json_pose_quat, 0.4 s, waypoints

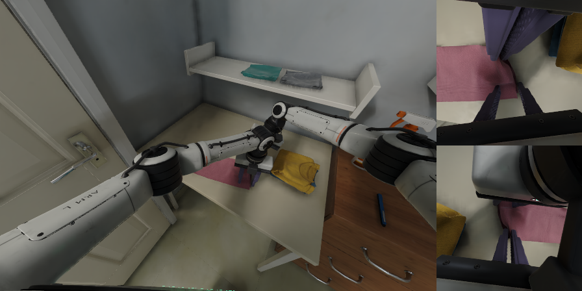R 572 -116 853, -12 34 -93, 26 92 30, 8. L 486 -102 813, 1 3 -100, -20 -98 -4, 46. Base. Head 3 46. Camera 150 4 1375, 70 3 -72, 5 -100 0
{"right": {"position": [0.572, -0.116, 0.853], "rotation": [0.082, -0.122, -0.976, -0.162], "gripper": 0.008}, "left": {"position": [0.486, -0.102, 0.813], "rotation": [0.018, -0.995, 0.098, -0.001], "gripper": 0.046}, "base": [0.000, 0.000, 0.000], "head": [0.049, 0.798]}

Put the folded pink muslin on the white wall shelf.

{"right": {"gripper": 0.005}, "left": {"position": [0.486, -0.100, 0.809], "rotation": [0.020, -0.995, 0.098, -0.001], "gripper": 0.038}, "head": [0.051, 0.798]}
